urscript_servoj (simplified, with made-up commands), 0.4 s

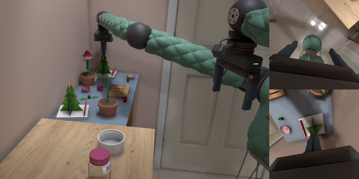R joints 109 23 91 67 71 90 -154, 576 -985 157, 0 0 -100, 90 -44 0, 2. L joints 118 38 -80 126 -56 98 -87, 480 52 301, 0 0 -100, 0 -100 0, 110. Torso joints 454. Base. Camera 948 536 568, -34 -86 -39, -94 35 5
right: servoj([1.9064, 0.3946, 1.5799, 1.1714, 1.2376, 1.5667, -2.6792])
right: rq_move(250)
left: servoj([2.0640, 0.6636, -1.3877, 2.2002, -0.9703, 1.7137, -1.5241])
left: rq_move(0)
set_torso([0.454])
set_base([0.000, 0.000, 0.0000])

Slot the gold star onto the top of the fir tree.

right: servoj([1.9066, 0.3950, 1.5800, 1.1710, 1.2368, 1.5677, -2.6790])
right: rq_move(199)
left: servoj([2.0643, 0.6645, -1.3871, 2.2007, -0.9697, 1.7138, -1.5242])
set_base([0.000, 0.000, -0.0003])
